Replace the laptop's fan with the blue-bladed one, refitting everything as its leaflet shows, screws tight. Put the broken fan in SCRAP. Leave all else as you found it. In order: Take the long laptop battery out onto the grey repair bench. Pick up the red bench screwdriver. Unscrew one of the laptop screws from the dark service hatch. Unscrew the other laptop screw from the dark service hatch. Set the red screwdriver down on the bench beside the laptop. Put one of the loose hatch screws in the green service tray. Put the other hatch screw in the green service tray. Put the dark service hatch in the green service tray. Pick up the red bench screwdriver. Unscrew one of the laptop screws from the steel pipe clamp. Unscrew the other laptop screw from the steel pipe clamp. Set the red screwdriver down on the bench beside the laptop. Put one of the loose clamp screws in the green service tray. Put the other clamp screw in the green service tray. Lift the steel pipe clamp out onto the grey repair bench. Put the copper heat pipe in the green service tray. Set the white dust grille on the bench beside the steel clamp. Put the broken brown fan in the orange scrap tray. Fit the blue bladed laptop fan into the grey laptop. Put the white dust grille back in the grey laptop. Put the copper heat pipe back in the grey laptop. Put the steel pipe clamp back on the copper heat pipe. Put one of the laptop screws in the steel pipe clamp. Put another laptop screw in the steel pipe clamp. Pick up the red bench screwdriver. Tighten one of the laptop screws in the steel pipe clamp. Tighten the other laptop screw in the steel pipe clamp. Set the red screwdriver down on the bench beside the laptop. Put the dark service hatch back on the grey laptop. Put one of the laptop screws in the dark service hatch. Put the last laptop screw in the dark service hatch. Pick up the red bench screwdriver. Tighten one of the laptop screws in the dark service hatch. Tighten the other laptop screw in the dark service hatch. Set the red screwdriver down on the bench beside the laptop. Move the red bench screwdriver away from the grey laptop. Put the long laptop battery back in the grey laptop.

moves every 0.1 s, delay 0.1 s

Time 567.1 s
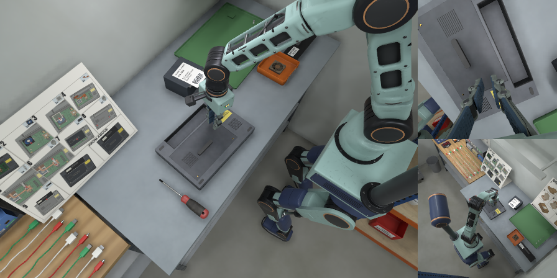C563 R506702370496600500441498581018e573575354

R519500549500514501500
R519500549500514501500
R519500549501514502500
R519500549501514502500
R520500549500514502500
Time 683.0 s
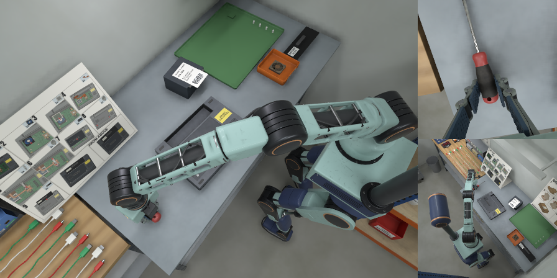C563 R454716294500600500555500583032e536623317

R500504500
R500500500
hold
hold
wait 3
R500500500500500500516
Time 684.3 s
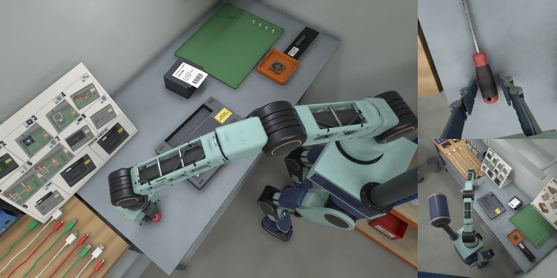C563 R454717294500600500555500583048e536623316

R500483500500500500488
R504472506
R512466515500499500500
R521471527500495500500
R529484536500491499500
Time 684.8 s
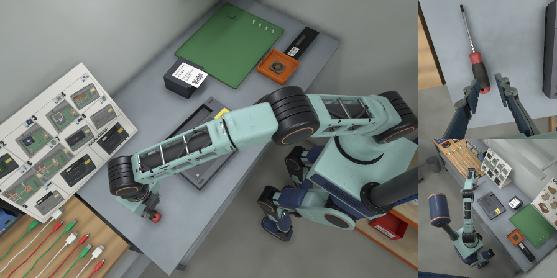C563 R457705298499600500554501584036e539614319

R533494541500489499500
R534498543500489499500
R535499542500490499500
R534500542500490499500
R534500543500490499500
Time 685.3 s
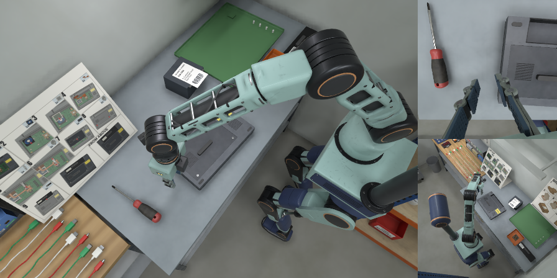C563 R475702321499600500536501593036e551592331

R535500543500490499500
R535500544501490499500
R534500542501490499500
R534500543500490499500
R534500542500490499500
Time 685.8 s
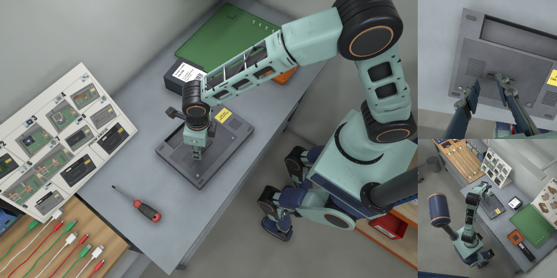C563 R494702344499600500518500598036e564580343

R534500543500490499500
R534500543500490499500
R534500542500490499500
R534500543501490499500
R534500543501490500500
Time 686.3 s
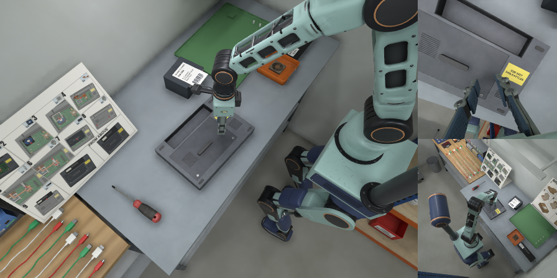C563 R513702367499600499498501600036e576574353

R534500542500490500500
R535500542500490499500
R533500542501490499500
R533501542501490499500
R533500543500490500500
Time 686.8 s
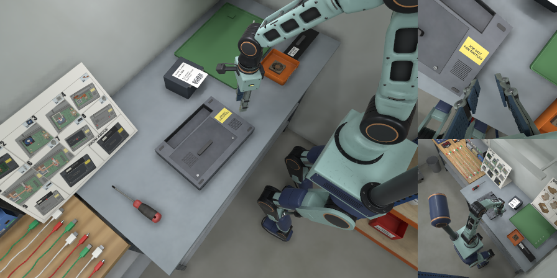C563 R531702391499600500479500598036e586571360

R534500543500490500500
R534500542501490499500
R534500542501490499500
R534500543500490500500
R535501544500490500500
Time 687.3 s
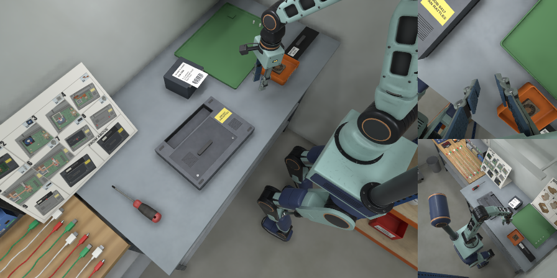C563 R550702414499600499461500592036e593570368

R534500543501490499500
R533500542501490499500
R534500543501490500500
R534501543500490500500
R534500543500490500500
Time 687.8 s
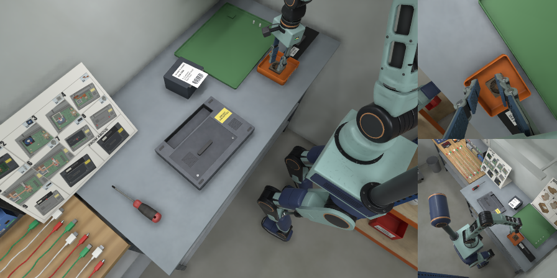C563 R569702437499600499445500583036e598573378

R533500542501490500500
R534500543501490500500
R534501542501490500500e509513523
R534501543501490500500
R532501541501490499500
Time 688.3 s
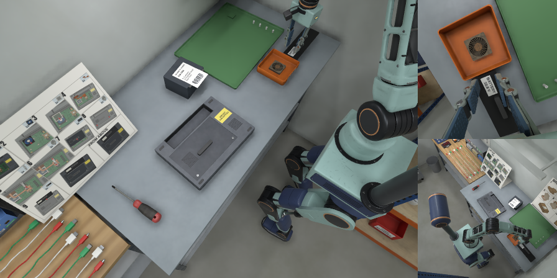C563 R587703460499600499430500571036e605579391

R532502540501490499500
R524506531501493500500
R514511518501497500500
R505510507
hold
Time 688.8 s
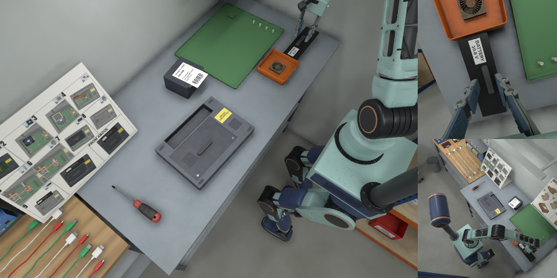C563 R600706476500600499421500562036e611588403

R500500500500500500500
hold
hold
R499503499
R499508499
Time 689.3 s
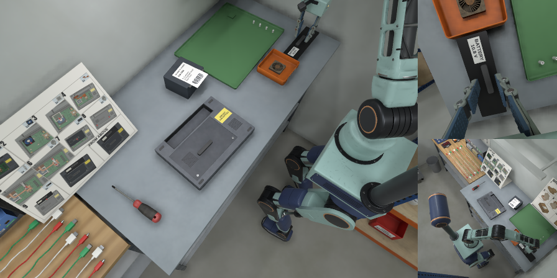C563 R600706477500600500421500562036e611588404

R500511500
R500510501
R500506500
hold
hold
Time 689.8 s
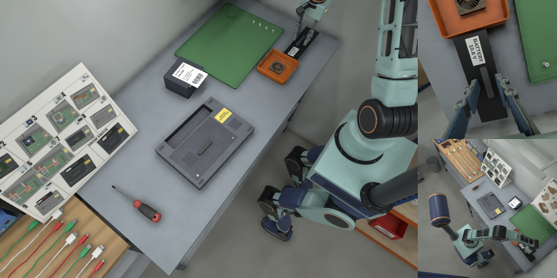C563 R600711476500600500421500562036e610590406

R500500501501500500464
hold
R500500500500500500500
hold
hold
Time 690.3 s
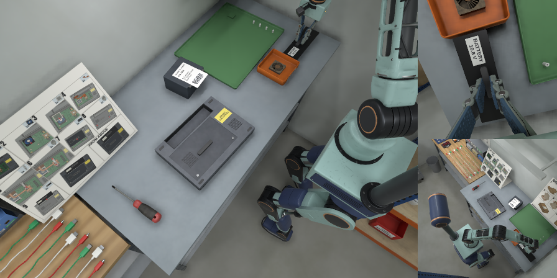C563 R600711476500600500421500562014e610590405

hold
hold
hold
R500495500
R501489501
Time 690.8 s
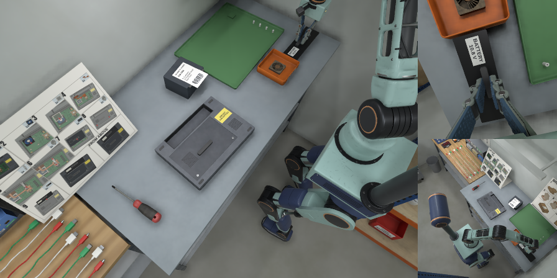C563 R600711476500600500421500562013e611590405

R501482501
R500477500
R499474500
R497473497
R485477486
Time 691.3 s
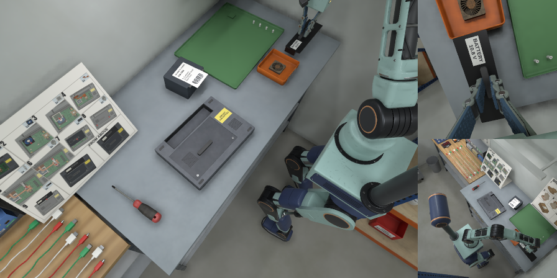C563 R600700477500600500421500562013e611586402

R470482474
R462489465500501499500
R460495463
R459499463
R459499463
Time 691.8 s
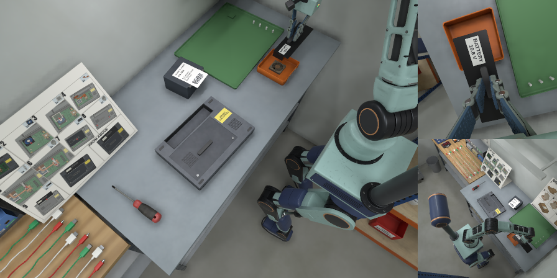C563 R583694461500600501422500562013e606578390

R459499463499501501500
R459499462
R459499463
R459499462
R459498463500501500500
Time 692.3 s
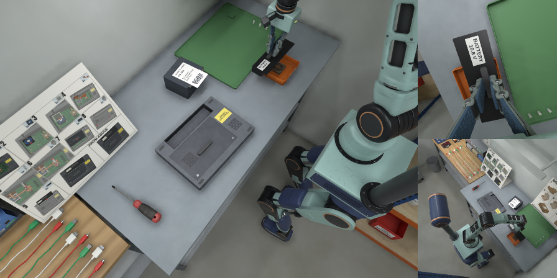C563 R560694441500600500423500563013e599574380

R459499463
R459499463
R459499463
R459499463500501500500
R459499463
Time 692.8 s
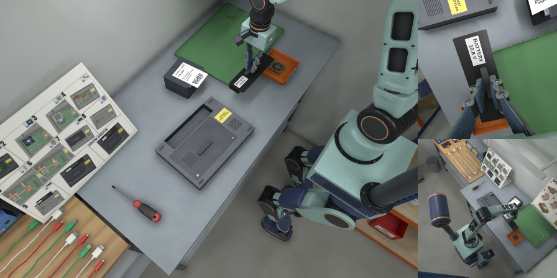C563 R537694420500600501423500564013e592573373

R458499462
R459499463499501501500
R459499462
R459499463
R459499463500500500500
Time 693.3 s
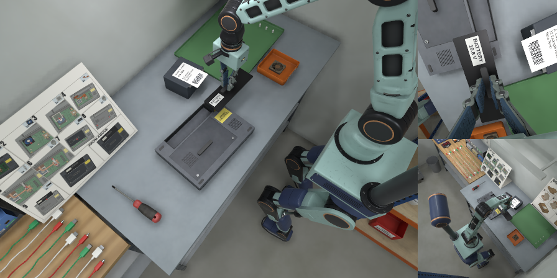C563 R515694400500600500425500566013e582575369

R459499463500501500500
R459499463
R459500463e474512487
R460502464500501501500
R464504468
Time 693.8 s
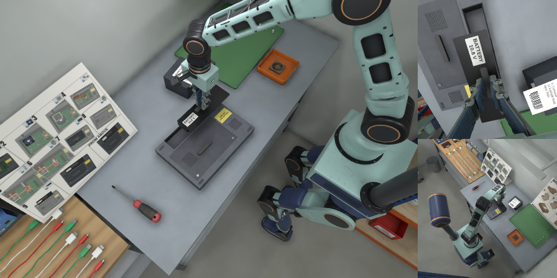C563 R492694380501600500425501566013e569581364

R476509479
R490513490
R498509498
hold
hold
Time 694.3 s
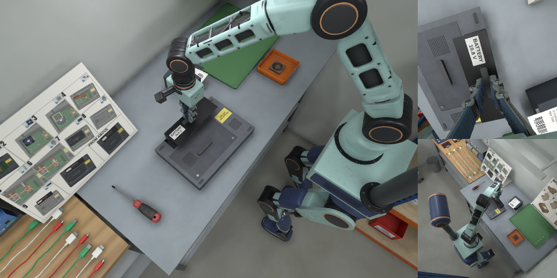C563 R483699372500600500426500567013e560586361

hold
R500500500
R499502499
R498503498500499500500
R498503498
R499502498
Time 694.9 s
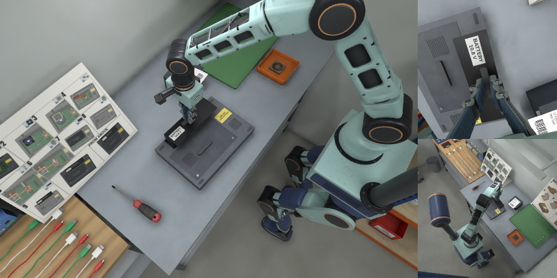C563 R483700372500600500425500566013e559587362

R499502499
R499503499
R499503499
R500503500
R500503500
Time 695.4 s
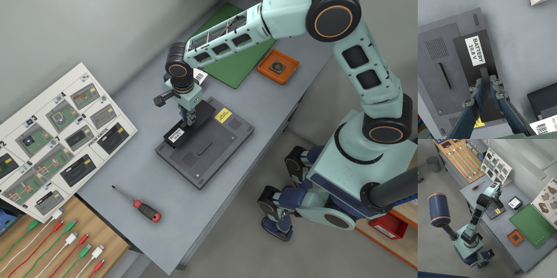C563 R482702371500600500425500566013e558588362

R500503500
R500503500
R501504500
R500505500
hold
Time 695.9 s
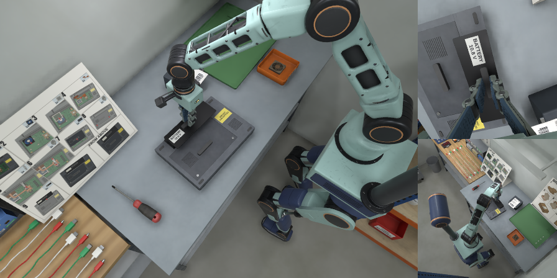C563 R483704371500600500425500566013e558589362

R500500500
hold
hold
R500503500
R500506500
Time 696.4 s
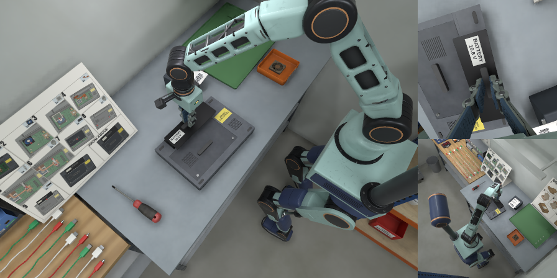C563 R483705371500600500425500566013e557589362

R500508500
R500508500
R500507500
R500509500
R500510500
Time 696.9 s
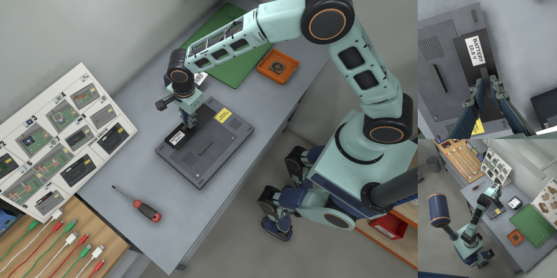C563 R483707371500600500425500566013e556590362

R500509500
R500508500
R499509500
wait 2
R499506500
R500503500
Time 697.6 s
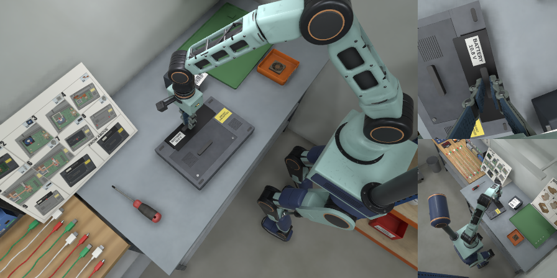C563 R483709371500600500425500566013e555591363

R499501500
R499498500
hold
hold
R499499500
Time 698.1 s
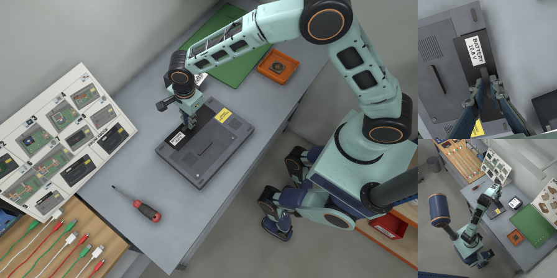C563 R483709371500600500425500566013e556590362

R499500500
hold
hold
R500499500500500500500
hold
hold
hold
R500500500500500500523
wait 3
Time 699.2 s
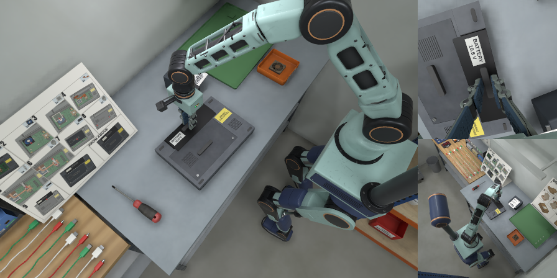C563 R482709371500600500425500566025e556590362

hold
hold
R500497500
R499489500
R495480499501499501464
R486473498503499502500
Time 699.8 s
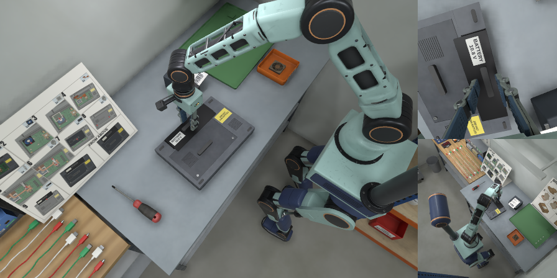C563 R482707371500600500425500566037e556590362

R474473496505499505500
R462484495508499509500
R455495494510498512500
R452501493510498513500
R450503494510498513500
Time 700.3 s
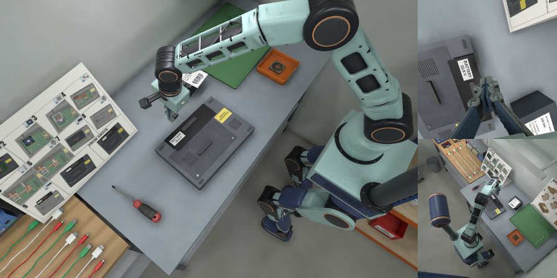C563 R467696369487599511425483563000e555589356

R451504494510498513500
R452504493510498512500
R458503494509498511500
R465502496507499510500
R477501498505499507500
